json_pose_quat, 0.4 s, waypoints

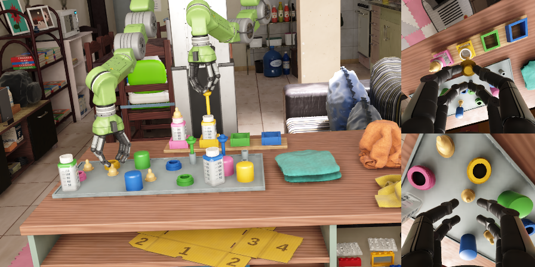R 621 -279 62, 0 0 -100, -60 80 0, 33, tips 19 -24 146, 18 24 147, -18 24 147, -18 -24 147. L 412 20 223, 1 0 -100, 46 89 1, 18, tips 18 16 147, 18 -19 147, -18 -6 146, -18 6 146. Base. Camera 2099 88 594, -95 -5 -30, -3 100 -8
{"right": {"position": [0.621, -0.279, 0.062], "rotation": [0.000, 0.315, -0.949, -0.001], "gripper": 0.033, "thumb": [0.019, -0.024, 0.146], "index": [0.018, 0.024, 0.147], "middle": [-0.018, 0.024, 0.147], "ring": [-0.018, -0.024, 0.147]}, "left": {"position": [0.412, 0.020, 0.223], "rotation": [0.007, 0.235, 0.972, 0.002], "gripper": 0.018, "thumb": [0.018, 0.016, 0.147], "index": [0.018, -0.019, 0.147], "middle": [-0.018, -0.006, 0.146], "ring": [-0.018, 0.006, 0.146]}, "base": [0.000, 0.000, 0.000]}

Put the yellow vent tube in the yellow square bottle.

{"right": {"position": [0.622, -0.280, 0.062], "rotation": [0.000, 0.314, -0.949, 0.000], "thumb": [0.019, -0.025, 0.146], "index": [0.018, 0.025, 0.147]}, "left": {"position": [0.402, 0.015, 0.221], "rotation": [0.001, 0.235, 0.972, 0.000], "gripper": 0.004, "thumb": [0.018, 0.006, 0.143], "index": [0.018, -0.004, 0.141], "middle": [-0.018, 0.006, 0.140], "ring": [-0.018, -0.006, 0.140]}}
